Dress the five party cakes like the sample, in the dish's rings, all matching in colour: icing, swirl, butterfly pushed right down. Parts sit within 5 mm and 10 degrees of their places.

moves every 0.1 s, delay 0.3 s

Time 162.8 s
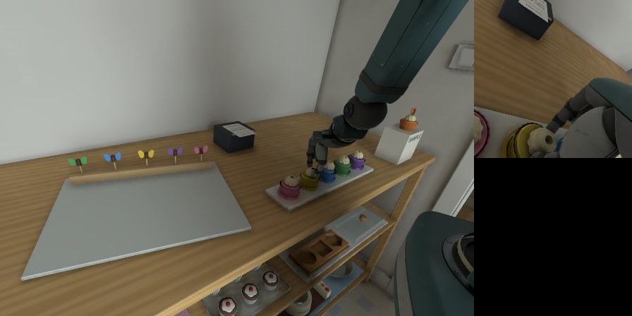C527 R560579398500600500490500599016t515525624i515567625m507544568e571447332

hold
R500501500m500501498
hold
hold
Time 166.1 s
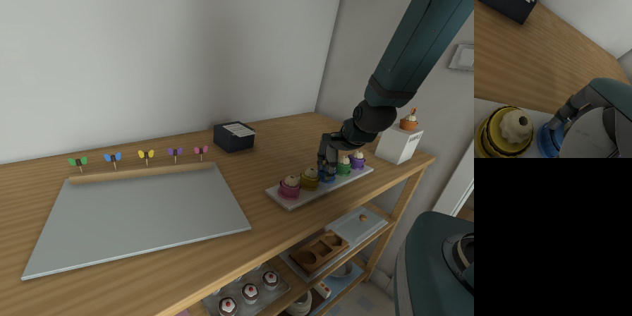C527 R569581400500600500498500600027t515518624i515576625m506543574e574448335

R499494504
R500495509
R502498514
R504499516500501500500
R505500516
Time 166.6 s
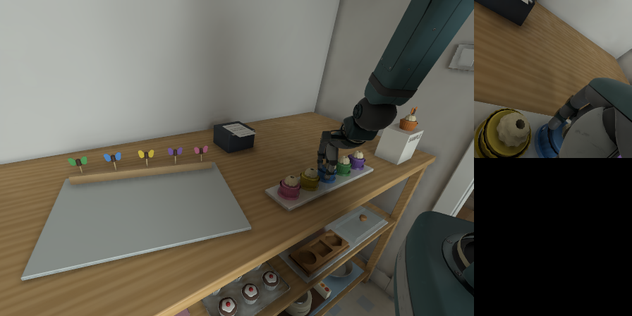C527 R569579401500600500498500600027t515518624i515576626m507543574e574448334

R507500514500502500500
R510500512500502500500
R513500507501503500500
R515501502501503500500
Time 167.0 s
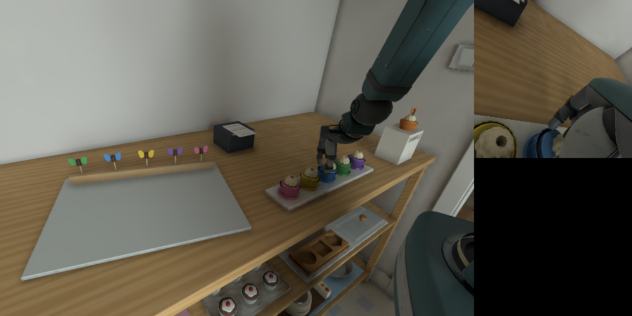C527 R571579408500600500499500600027t515518624i515576626m507543574e575449337

R513501499500503500500
R510500499500502500500
R506500500
R503500500500501500500
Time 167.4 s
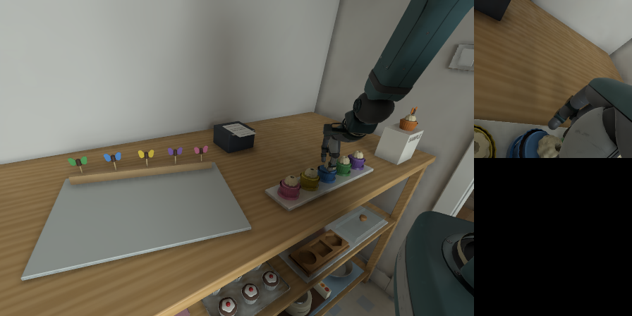C527 R576579410500600500503500600027t515518624i515576626m507543574e577450338

hold
hold
Rt500505500i500494499
hold
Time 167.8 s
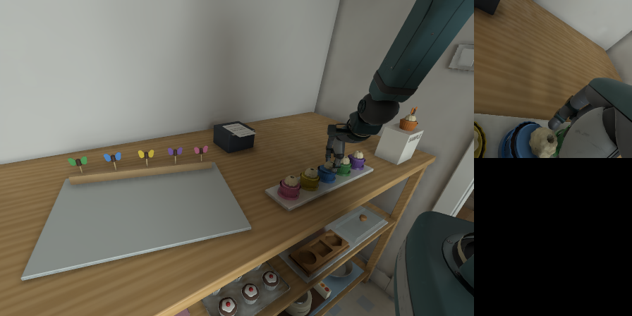C527 R578579410500600500505500600027t515518624i515576626m507543574e578450338

Ri500494500
Rt500503500i500496500
Rt500503500i500496500
Rt500503500i500495500
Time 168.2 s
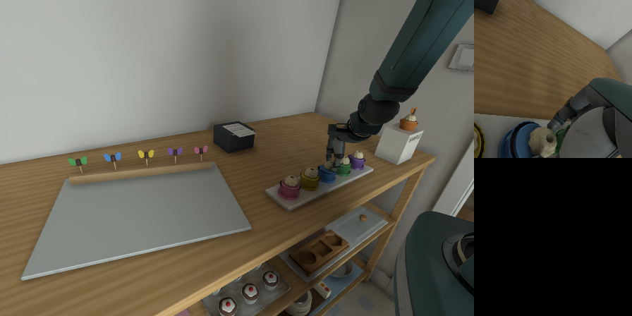C527 R578579410500600500505500600020t515522624i515570625m507543574e578450338

Rt500504500i500495500
Rt500502500i500498500
Rt501506499i501495498m500500497
hold
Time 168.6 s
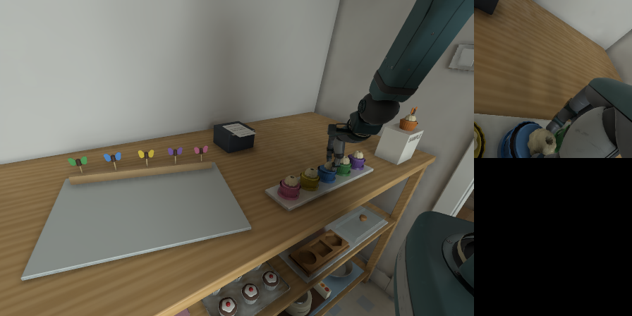C527 R578579410500600500505500600017t515524624i515567626m507543574e578450338

Rt501508498i501492498m500500497
R499499500t500508499m500500497
R499497500t500507499m500500497
R497497499500499500500m500500497
R496499498
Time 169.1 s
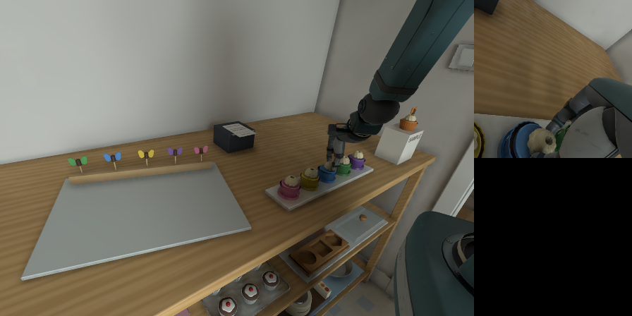C527 R578579410500600500505500600015t515525624i515567625m507544571e578450338

R496501499500499500500m500500497
R498502500
R499502500
R500502500m500501498
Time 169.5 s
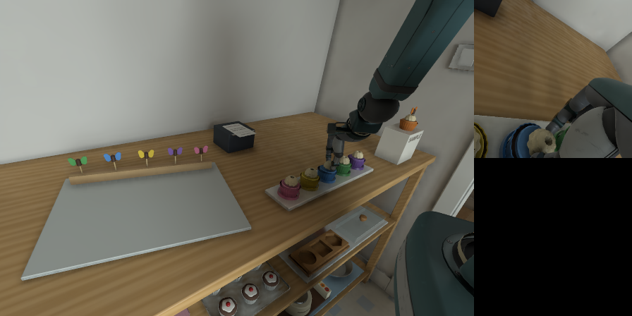C527 R577579410500600500504500600016t515524624i515566625m507544568e577450337

hold
hold
hold
Rt500504499i500497499
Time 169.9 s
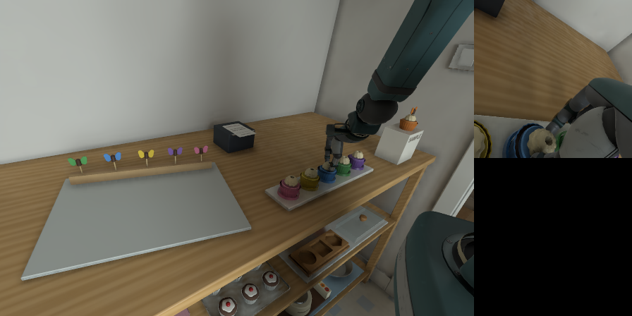C527 R576579410500600500504500600016t515524624i515566625m507544565e577450338

Rt499500500i500499500
Rt500498500i500502500
Rt500496500i500504500
Rt500494500i500507500m500499503
Rm500499506
Rt500498500m500500506
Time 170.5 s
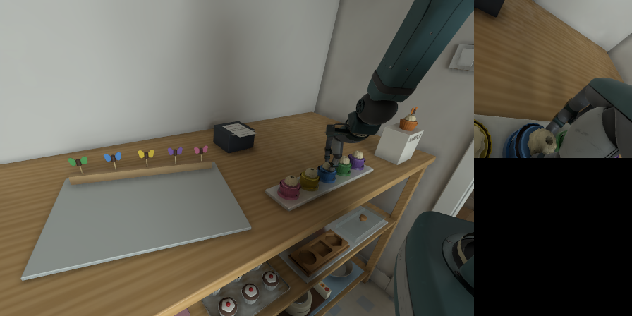C527 R576579410500600500504500600019t515523625i515568625m507545564e577450338

Rm499500506
R500495500m499500504
R499486500m500500503
R492476499500498500500m500500502
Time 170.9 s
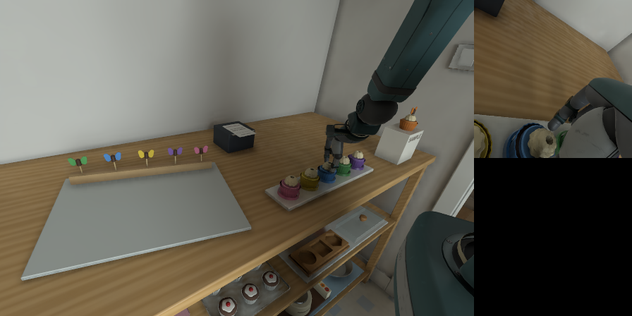C527 R576580410500600500504500600026t515518624i515574625m507544570e577450338

R481470499500495500500
R467472500500492500500
R453479500500489500500
R444488500500487500500
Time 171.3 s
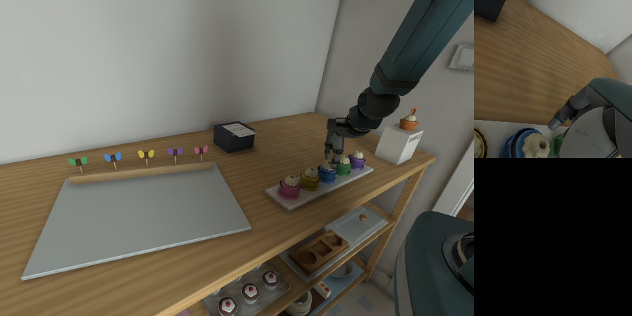C527 R574573409500600500502500600026t515518624i515575625m506544574e576446331

R441494500500487500500
R439498499499487500500
R438499499500487500500
R438500499500487501500
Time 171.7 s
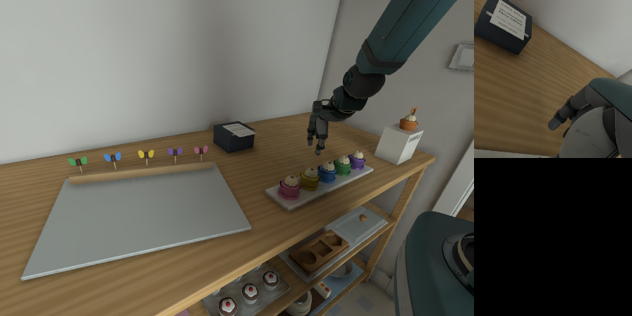C527 R555565410500600500486500599026t515518624i515575625m506543574e569444327

R438501499500488501500
R438501499500488501500
R438501498500488501500
R438500498500489501500
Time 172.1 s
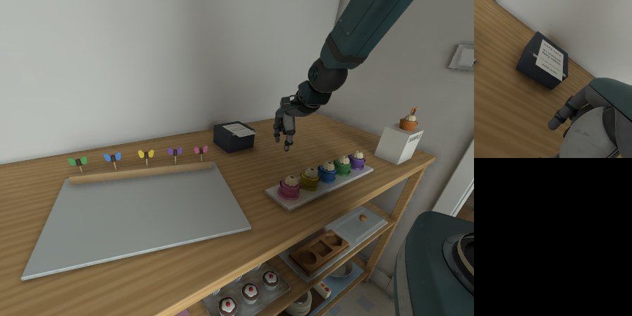C527 R531564410500600500468500595026t515518624i515575625m506543574e561446329

R438500498500489501500
R439501498500489500500
R439501498500490500500
R439501498500491501500
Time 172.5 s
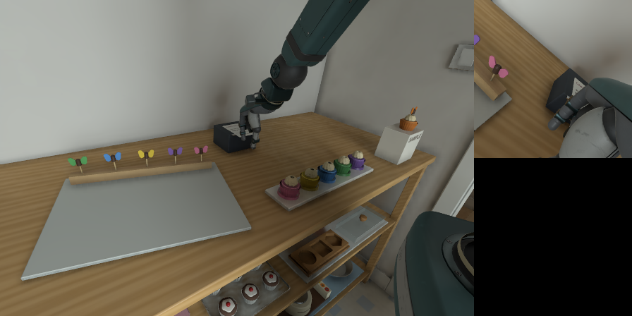C527 R507564410500600500453500588026t515518624i515575625m506543574e552450332

R439501498500491501500
R443502498500492501500
R448504498500493501500
R458506499501495501500
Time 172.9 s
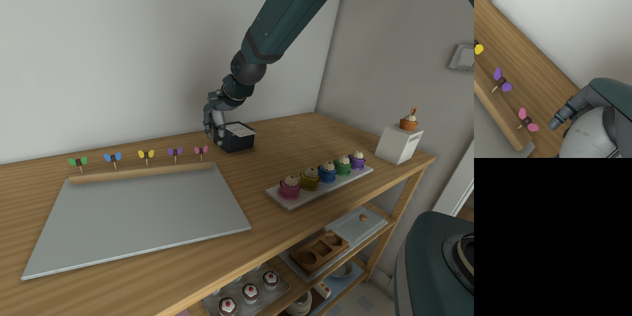C527 R482565410501600500440501580026t515518624i515575625m506543574e541457335

R471509499501496501500
R483507499
R492504499
R498501499500500500500
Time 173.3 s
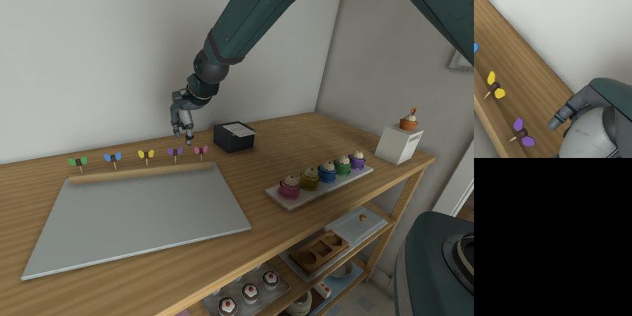C527 R463567410500600500433500574026t515518624i515575625m506543574e532464337

hold
hold
Rt500505500i500495500
hold
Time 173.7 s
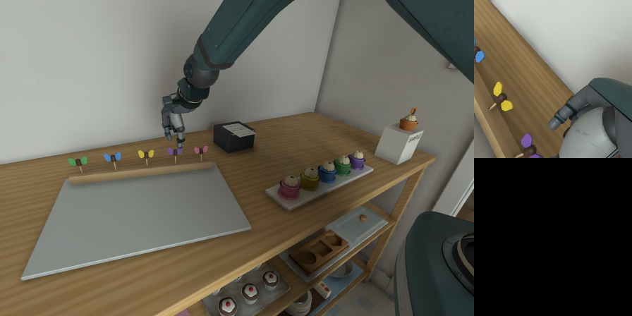C527 R460568409500600500432500574026t515518624i515575625m506543574e531465337

Rt500505500i500495500
Rt500504499i500496499
Rt501513497i501487497m500500498
Rt500504499i500496499m501500500
Rt501510498i501490498m500500498
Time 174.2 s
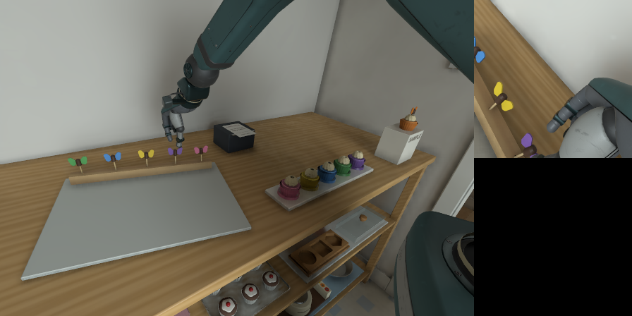C527 R460568409500600500432500574018t515523624i515570625m506543574e531465337

Rt499494502i499506502m500500501
R500503500
R500508500
R500514500t500497500
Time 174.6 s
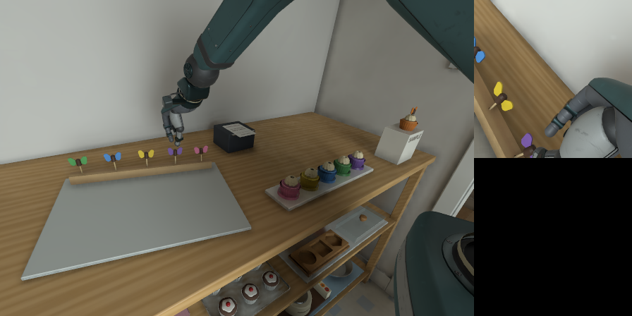C527 R460568409500600500432500574005t516533623i516561623m507543573e531465337

R500517500
R500516500
R500511500
R500507500
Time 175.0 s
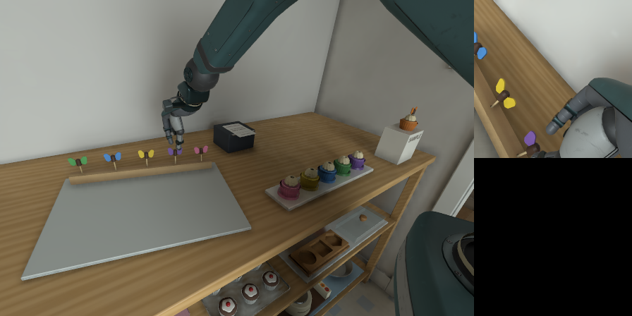C527 R460572409500600500432500574015t515525624i515568626m506543574e530467339

hold
hold
hold
R500500500t500505500i500494500
